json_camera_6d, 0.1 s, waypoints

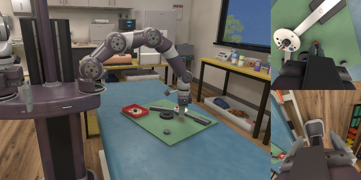R -369 56 565, -1 94 33, -95 9 -29, 94. L 255 140 1067, 0 95 32, -15 32 -94, 10. Base. Camera 518, 1 -94 -33
{"right": {"position": [-0.369, 0.056, 0.565], "rotation": [0.302, 0.316, -0.899, -0.953, 0.089, -0.289], "gripper": 0.094}, "left": {"position": [0.255, 0.140, 1.067], "rotation": [0.989, 0.050, -0.142, -0.151, 0.320, -0.935], "gripper": 0.010}, "base": [0.000, 0.000, 0.000]}

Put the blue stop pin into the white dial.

{"right": {"position": [-0.369, 0.056, 0.565], "rotation": [0.302, 0.316, -0.899, -0.953, 0.090, -0.288], "gripper": 0.094}, "left": {"position": [0.255, 0.103, 1.055], "rotation": [0.989, 0.055, -0.140, -0.151, 0.320, -0.935], "gripper": 0.008}, "base": [0.000, 0.000, -0.001]}
